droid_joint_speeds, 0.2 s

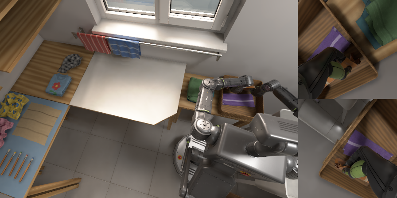R joints 78 25 -93 69 74 -67 -141, 633 -142 761, 76 13 -63, -62 -10 -78, 0, tips 13 35 125, 18 49 125, 2 48 126, -12 47 122, -27 49 109. L joints 76 9 -90 67 65 -77 -110, 598 40 762, 76 13 -64, 63 11 77, 0, tips 17 -44 121, 21 -59 125, 5 -55 124, -13 -53 122, -27 -54 109. Torso joints 332. Base. Camera -190 360 1887, 33 22 -92, 41 -91 -7

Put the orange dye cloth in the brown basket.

[-0.01, 0.15, -0.02, 0.30, 0.01, -0.10, 0.14, 1.00, 0.000, 0.000, 0.000, 0.000, 0.000, 0.000, 0.000, 0.000, 0.000, 0.000, 0.000, 0.000, 0.000, 0.000, 0.000, 0.06, 0.05, -0.15, 0.22, 0.17, -0.01, 0.17, 1.00, 0.000, 0.000, 0.000, 0.000, 0.000, 0.000, 0.000, 0.000, 0.000, 0.000, 0.000, 0.000, 0.000, 0.000, 0.000, -0.003, 0.000, 0.000, 0.00]
